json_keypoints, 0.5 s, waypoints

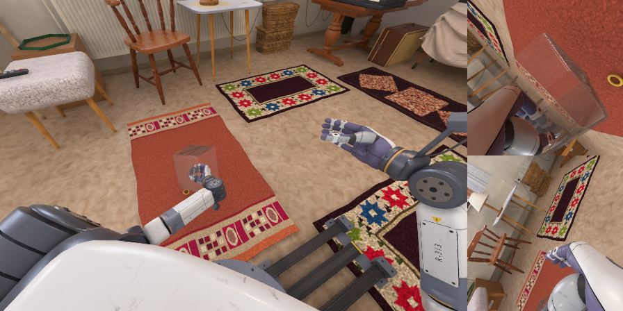R 523 -68 628, 10 99 -9, 94 -12 -31, 96, tips 15 -12 123, 21 106 124, 4 106 125, -13 107 122, -28 104 102. L 475 394 214, -7 96 -26, -91 4 42, 0, tips 14 -37 124, 21 -49 125, 2 -50 126, -13 -50 122, -27 -51 108. Head 22 50. Camera 121 29 924, 59 24 -77, 38 -93 0
{"right": {"points": [510.9, -187.1, 639.0, 468.3, -61.0, 646.3, 577.5, -75.3, 610.0], "thumb": [14.9, -12.0, 123.1], "index": [21.1, 105.6, 124.2], "middle": [3.9, 106.3, 125.3], "ring": [-12.5, 106.7, 121.6], "little": [-28.1, 104.4, 102.2]}, "left": {"points": [483.3, 278.1, 245.2, 465.6, 394.1, 218.2, 483.7, 393.2, 209.9], "thumb": [13.6, -37.3, 124.2], "index": [20.5, -49.5, 125.3], "middle": [2.4, -49.6, 125.7], "ring": [-12.5, -49.8, 121.9], "little": [-26.8, -51.0, 108.4]}, "head": [0.387, 0.874]}

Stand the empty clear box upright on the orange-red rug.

{"right": {"points": [511.1, -186.6, 639.1, 468.7, -60.5, 646.4, 577.9, -75.0, 610.1]}, "left": {"points": [492.7, 254.1, 289.9, 478.0, 353.0, 222.8, 497.2, 350.6, 218.0], "thumb": [17.0, -69.4, 108.4], "index": [19.0, -32.1, 117.3], "middle": [5.0, -39.9, 120.4], "ring": [-11.5, -42.5, 119.8], "little": [-26.8, -50.8, 108.4]}}
